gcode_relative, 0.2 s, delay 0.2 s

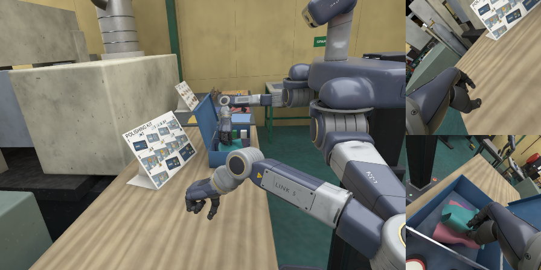R 389 -444 86, 0 0 -100, 0 100 0, 0, tips 16 33 125, 26 47 124, 4 50 125, -13 48 122, -27 49 109. L 420 246 163, 10 -4 -99, -93 34 -11, 17, tips 15 -25 125, 15 -69 126, 6 -43 74, -10 -40 66, -22 -39 59. Base. Camera 299 776 603, 18 -92 -35, -98 -16 -8

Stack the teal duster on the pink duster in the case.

T1 G91 G1 X-0.1 Y-1.2 Z-1.9 A0.0 B0.0 C0.0 S0.0
T2 G91 G1 X0.0 Y0.0 Z0.0 A0.0 B0.0 C0.0 S16.7
